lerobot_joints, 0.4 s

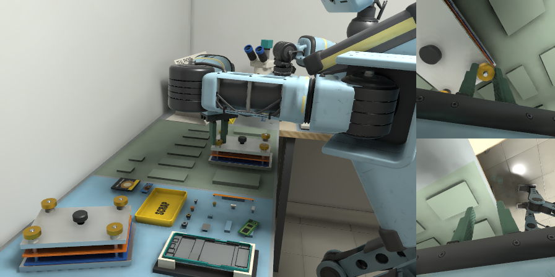R joints 129 71 -95 118 -87 91 128, 443 -356 884, 0 0 -100, -99 -14 0, 38. L joints 121 15 -94 92 -90 87 -130, 498 16 842, -1 0 -100, 47 88 0, 27. Torso joints 341. Base. Camera 1 901 1221, 49 -80 -35, -85 -53 3
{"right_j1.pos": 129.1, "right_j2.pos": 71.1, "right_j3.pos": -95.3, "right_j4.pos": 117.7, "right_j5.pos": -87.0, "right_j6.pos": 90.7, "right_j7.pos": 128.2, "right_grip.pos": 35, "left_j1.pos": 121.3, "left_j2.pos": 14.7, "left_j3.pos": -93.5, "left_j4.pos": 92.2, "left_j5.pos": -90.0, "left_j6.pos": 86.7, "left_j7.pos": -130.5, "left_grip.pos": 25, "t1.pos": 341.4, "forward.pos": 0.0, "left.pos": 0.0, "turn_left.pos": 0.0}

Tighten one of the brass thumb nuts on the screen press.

{"right_j1.pos": 129.1, "right_j2.pos": 71.1, "right_j3.pos": -95.3, "right_j4.pos": 117.7, "right_j5.pos": -87.0, "right_j6.pos": 90.7, "right_j7.pos": 128.3, "right_grip.pos": 35, "left_j1.pos": 121.0, "left_j2.pos": 14.9, "left_j3.pos": -93.1, "left_j4.pos": 92.4, "left_j5.pos": -90.2, "left_j6.pos": 86.9, "left_j7.pos": -156.9, "left_grip.pos": 15, "t1.pos": 341.4, "forward.pos": 0.0, "left.pos": 0.1, "turn_left.pos": 0.0}
